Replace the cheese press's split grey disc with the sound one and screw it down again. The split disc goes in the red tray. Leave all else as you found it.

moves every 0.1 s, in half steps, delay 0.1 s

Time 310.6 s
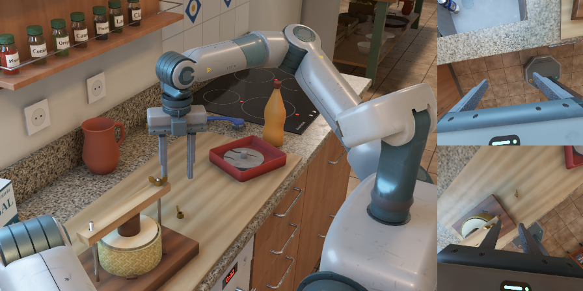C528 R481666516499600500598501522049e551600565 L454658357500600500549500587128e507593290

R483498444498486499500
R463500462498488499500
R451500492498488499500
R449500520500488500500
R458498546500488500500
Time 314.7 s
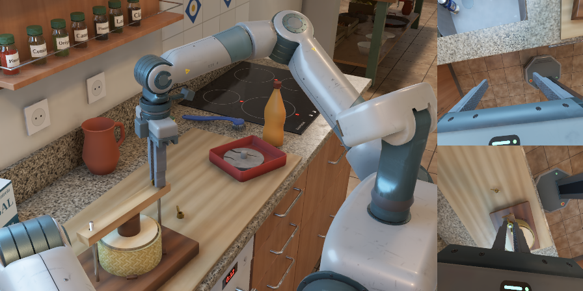C528 R469667513499600501546501411017e544589553 L454658357500600500549500587128e506593290

R503500500498510499500
R503500500498512499500
R504498501500500500500
hold
hold
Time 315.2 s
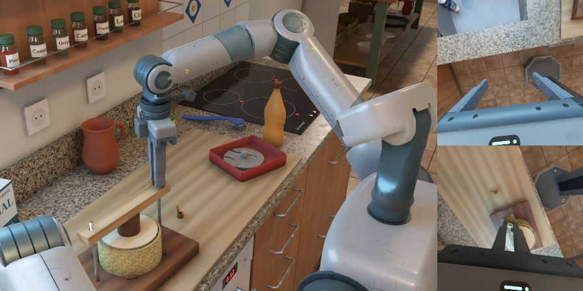C528 R469667513499600501544501410017e544589553 L454658357500600500549500587128e506593290

hold
hold
R503498500500500500540
hold
hold
hold
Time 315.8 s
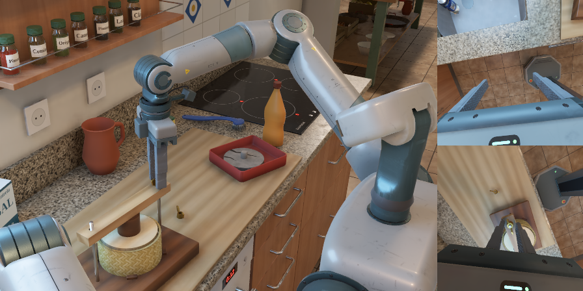C528 R469667513500600501545501411056e544589553 L454658357500600500549500587128e507593290

R503496502
R503482502497500500500
R505464503497496500500
R507442507497482500500
R510438520500466500500
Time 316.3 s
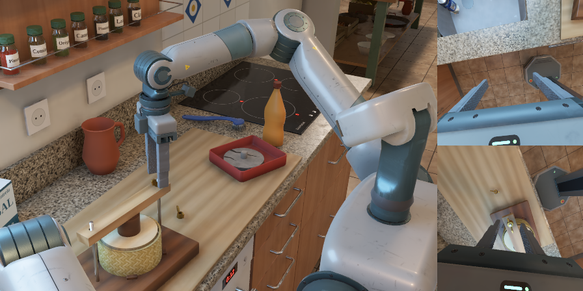C528 R469662513500600500547500412057e545588553 L454658357500600500549500587128e506593290

R519460546500448500500
R528500571500432500500e530532544
R532544589500418500500e536556563
R534576593500406500500e534572569
R533600585500400500500e530584568
